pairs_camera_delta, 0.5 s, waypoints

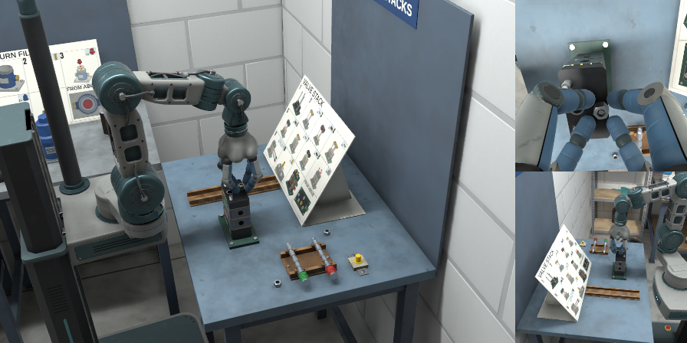R -45 32 1657, 6 84 55, 82 27 -50, 27, tips 0 -23 157, 23 0 157, 0 23 158, -23 0 157. Base. Camera 1080, -5 -84 -54

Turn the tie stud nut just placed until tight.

position x=+0 y=+0 z=+0 rotation rx=-3.8 ry=-51.3 rz=-33.3 thumb thumb_x=+0 thumb_y=+0 thumb_z=+0 index index_x=+1 index_y=+0 index_z=+0 middle middle_x=+0 middle_y=+0 middle_z=+0 ring ring_x=+0 ring_y=+0 ring_z=+0 | base forward=+0 left=+0 turn_left=+0.0
